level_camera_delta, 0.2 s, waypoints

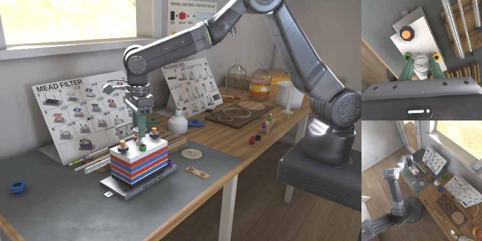R -122 352 814, 0 100 -1, -47 1 88, 37. Base. Camera 522, 1 36 93, 100 -3 0

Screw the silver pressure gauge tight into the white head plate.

R500500500500503500510 B500500500
